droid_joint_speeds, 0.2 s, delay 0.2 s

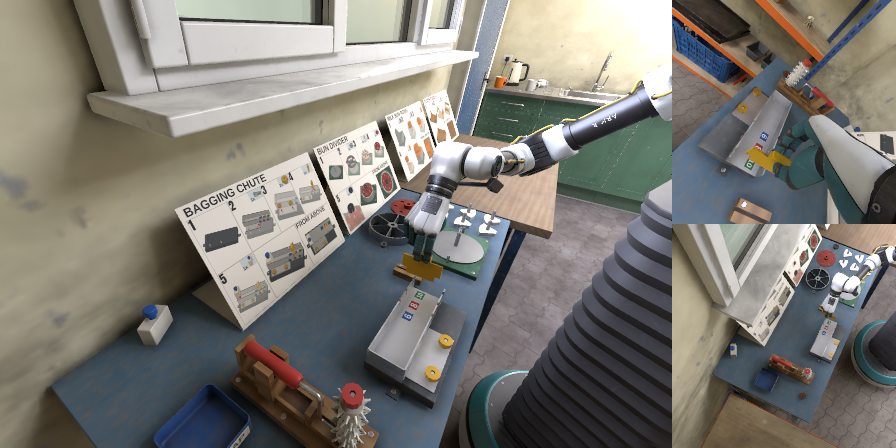R joints 1 45 106 54 -67 -14, 446 -381 149, 0 0 -100, 91 42 0, 10, tips 15 33 124, 24 58 125, 6 58 125, -10 41 57, -22 40 52. Torso joints 451. Base. Camera 918 -33 586, -45 -70 -55, -85 52 4

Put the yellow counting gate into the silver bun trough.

[0.15, -0.27, -0.09, -0.21, -0.13, -0.08, 1.00, 0.000, 0.000, 0.000, 0.000, 0.000, 0.000, 0.000, 0.000, 0.000, 0.000, 0.000, 0.000, 0.000, 0.000, 0.000, 0.000, 0.000, 0.000, 0.00]
